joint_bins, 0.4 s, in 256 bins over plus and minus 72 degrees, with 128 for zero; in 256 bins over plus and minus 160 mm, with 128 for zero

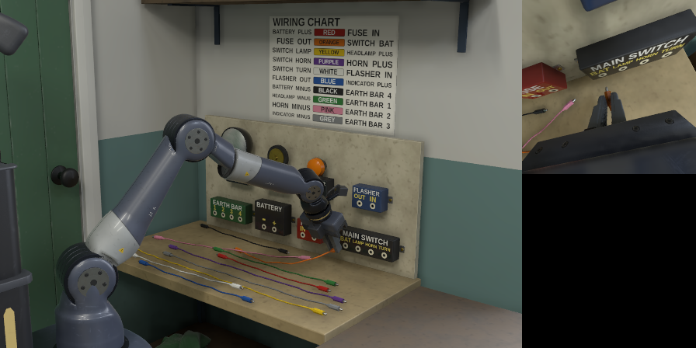R joints 22 46 64 17 41 -31, 686 -210 851, 54 -1 -84, -2 -100 0, 10. Torso joints 350. Base. Camera -749 -1180 1432, 74 63 -22, 65 -76 0

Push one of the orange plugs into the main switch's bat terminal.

128 130 125 128 129 128 0 128 128 128 128
